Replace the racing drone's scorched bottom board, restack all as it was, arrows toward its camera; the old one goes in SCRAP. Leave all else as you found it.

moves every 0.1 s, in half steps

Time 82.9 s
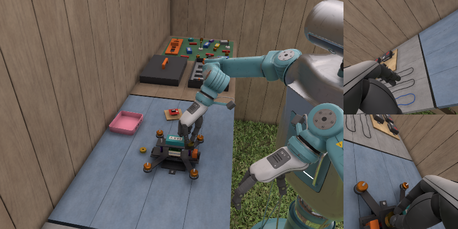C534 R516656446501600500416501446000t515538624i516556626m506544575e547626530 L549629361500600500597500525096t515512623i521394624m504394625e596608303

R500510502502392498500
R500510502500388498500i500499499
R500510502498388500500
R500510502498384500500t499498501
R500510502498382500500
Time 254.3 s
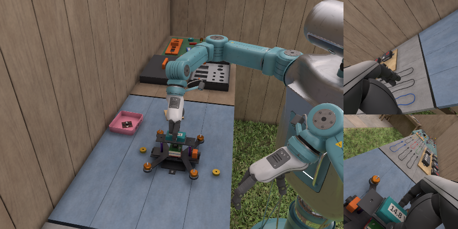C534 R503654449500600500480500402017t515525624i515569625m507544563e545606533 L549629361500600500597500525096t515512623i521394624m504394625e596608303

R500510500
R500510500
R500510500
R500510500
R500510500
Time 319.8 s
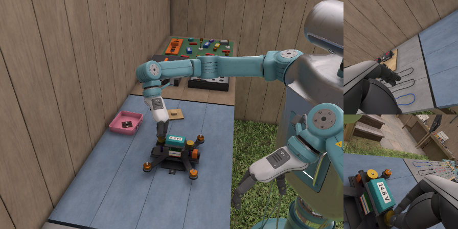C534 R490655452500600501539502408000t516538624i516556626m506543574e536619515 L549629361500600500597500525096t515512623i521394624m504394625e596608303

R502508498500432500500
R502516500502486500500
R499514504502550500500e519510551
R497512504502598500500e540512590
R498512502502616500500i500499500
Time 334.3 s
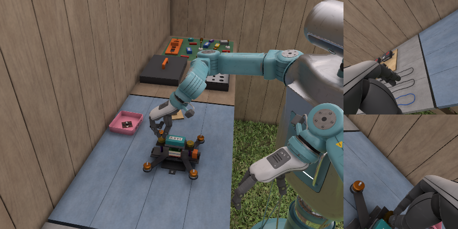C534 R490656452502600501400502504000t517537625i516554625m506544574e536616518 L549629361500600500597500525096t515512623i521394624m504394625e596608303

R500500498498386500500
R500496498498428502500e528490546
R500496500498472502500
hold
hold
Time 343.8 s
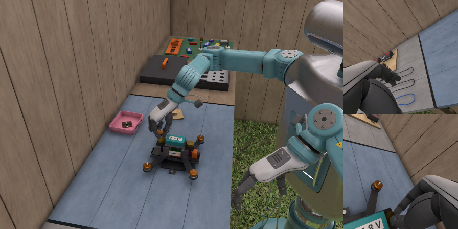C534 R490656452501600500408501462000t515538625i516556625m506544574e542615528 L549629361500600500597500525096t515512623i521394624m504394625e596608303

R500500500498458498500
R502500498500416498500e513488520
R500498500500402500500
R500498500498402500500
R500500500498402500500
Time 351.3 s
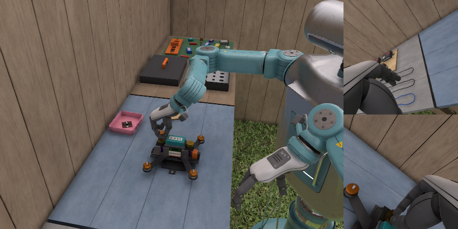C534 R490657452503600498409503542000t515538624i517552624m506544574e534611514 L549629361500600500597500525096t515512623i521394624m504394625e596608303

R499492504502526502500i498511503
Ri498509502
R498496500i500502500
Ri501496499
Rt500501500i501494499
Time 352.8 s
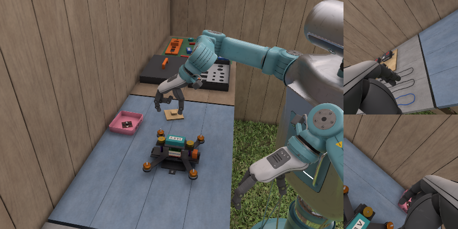C534 R498633460502600499402502522039t515509625i515584626m506544574e539598523 L549629361500600500597500525096t515512623i521394624m504394625e596608303

R532468531500468500500
R527474524500474500500
R518484515500482500500
R507494507
R502498502500498498500
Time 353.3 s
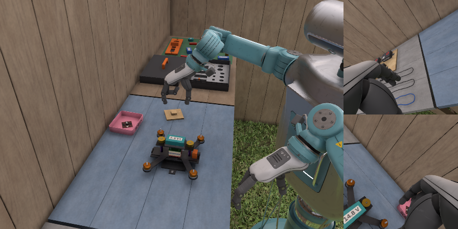C534 R503629465501600499400501505039t515509625i515584626m506544574e545597533 L549629361500600500597500525096t515512623i521394624m504394625e596608303

hold
hold
hold
hold
hold
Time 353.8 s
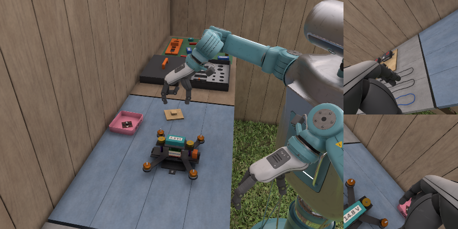C534 R503628465502600500400502505039t515509625i515584626m506544574e545597533 L549629361500600500597500525096t515512623i521394624m504394625e596608303

hold
hold
hold
hold
hold
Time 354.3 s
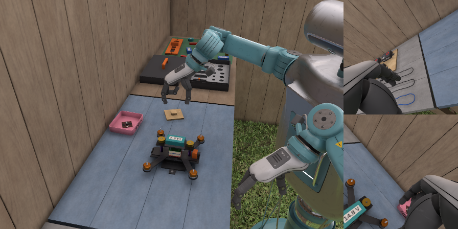C534 R503628465502600500400502505039t515509625i515584626m506544574e545597533 L549629361500600500597500525096t515512623i521394624m504394625e596608303

done
